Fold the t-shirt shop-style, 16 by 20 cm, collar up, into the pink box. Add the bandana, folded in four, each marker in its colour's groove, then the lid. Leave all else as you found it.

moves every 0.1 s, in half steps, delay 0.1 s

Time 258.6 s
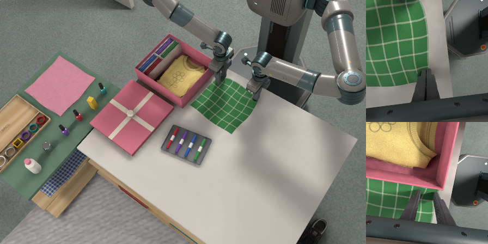C564 R516885495500600500562500578031e452784539 L555885467500600501562499578001e627802426

R497500497500500500496
R495500496
R495500496500500500496
R495500496
R495500496500500500496
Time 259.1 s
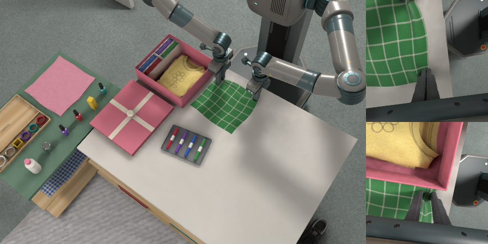C564 R515885494500600501562500578023e452784539 L555885467500600501562499578001e627802426

hold
R497500497500500500496
R497500497
R495500496497500500496
R495500496
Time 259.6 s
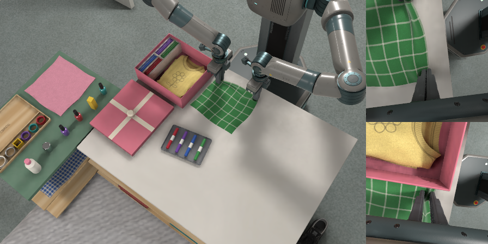C564 R514885493500600501562500578011e452784539 L555885467500600501562499578001e627802426

R495500496500500500497
R497500497500500500500
R497500497500500500497
R497500497
R497500497
